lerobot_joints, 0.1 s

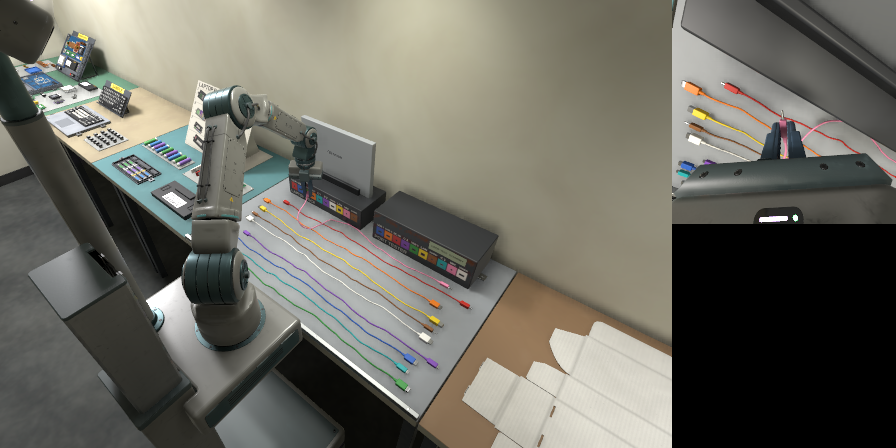R joints -41 48 -25 88 24 50 -26, 585 241 98, 0 -1 -100, 56 -83 0, 9. Torso joints 542. Base. Camera -180 -532 890, 58 49 -66, 64 -77 -1
{"j1.pos": -41.3, "j2.pos": 48.2, "j3.pos": -25.4, "j4.pos": 87.6, "j5.pos": 24.3, "j6.pos": 50.0, "j7.pos": -26.2, "grip.pos": 8, "t1.pos": 542.3, "forward.pos": 0.0, "left.pos": 0.0, "turn_left.pos": 0.0}

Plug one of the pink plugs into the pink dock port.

{"j1.pos": -40.6, "j2.pos": 46.5, "j3.pos": -29.1, "j4.pos": 92.7, "j5.pos": 27.7, "j6.pos": 48.5, "j7.pos": -23.3, "grip.pos": 0, "t1.pos": 542.3, "forward.pos": -0.1, "left.pos": 0.0, "turn_left.pos": 0.0}
